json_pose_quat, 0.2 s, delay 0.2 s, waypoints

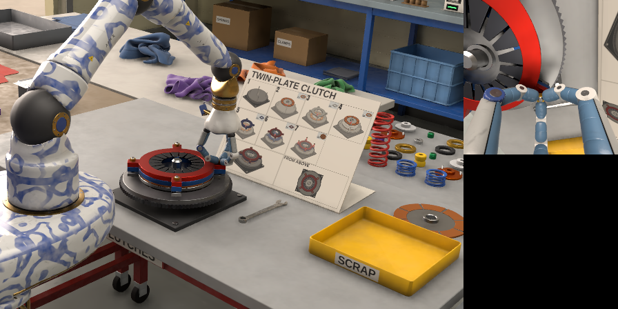R 579 -13 102, -1 0 -100, 72 -69 -1, 8, tips 0 -12 132, 11 5 132, -10 7 132. Base. Camera -722 -1141 822, 71 60 -37, 66 -75 6
{"arm": {"position": [0.579, -0.013, 0.102], "rotation": [0.002, -0.919, -0.393, 0.002], "gripper": 0.008, "thumb": [0.000, -0.012, 0.132], "index": [0.011, 0.005, 0.132], "middle": [-0.010, 0.007, 0.132]}, "base": [0.000, 0.000, 0.000]}

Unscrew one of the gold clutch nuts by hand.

{"arm": {"position": [0.579, -0.015, 0.102], "rotation": [0.003, -0.625, -0.780, 0.003], "gripper": 0.000, "thumb": [0.000, -0.008, 0.130], "index": [0.005, 0.003, 0.128], "middle": [-0.004, 0.003, 0.127]}, "base": [0.000, 0.000, 0.001]}
